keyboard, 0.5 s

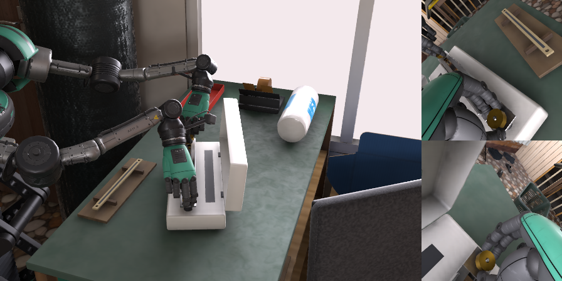R -66 761 1016, -1 100 0, 27 0 -96, 23, tips 15 24 124, 24 64 125, 6 61 125, -10 40 66, -22 39 59. L -69 761 1329, -1 100 -1, 35 1 94, 22, tips 15 -28 125, 24 -66 126, 6 -64 126, -10 -40 66, -21 -39 60. Base. Camera 847, 0 50 86, 100 1 0

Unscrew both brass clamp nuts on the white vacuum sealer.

R> d1 s1 q38 x19 thumb 2 18 -5 index -1 -6 -3 middle 0 -6 -4 ring 0 0 -3 little 1 0 -2 L> a1 f1 q38 x18 thumb 1 -15 -4 index -2 6 -1 middle 0 7 -2 ring 0 0 -6 little 1 0 -4
